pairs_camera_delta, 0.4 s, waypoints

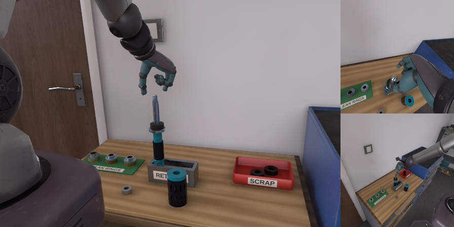R -44 -71 782, -16 80 58, 85 -19 49, 34, tips 15 13 124, 15 81 125, 7 43 74, -10 40 66, -21 39 60. Base. Camera 466, -5 -95 -30

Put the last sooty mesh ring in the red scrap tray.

position x=+5 y=+100 z=+30 rotation rx=-0.2 ry=+0.0 rz=-0.3 grip=+1 thumb thumb_x=+0 thumb_y=+0 thumb_z=+0 index index_x=+0 index_y=+0 index_z=+0 middle middle_x=+0 middle_y=+0 middle_z=+0 ring ring_x=+0 ring_y=+0 ring_z=+0 little little_x=+0 little_y=+0 little_z=+0 | base forward=+0 left=+0 turn_left=+0.0
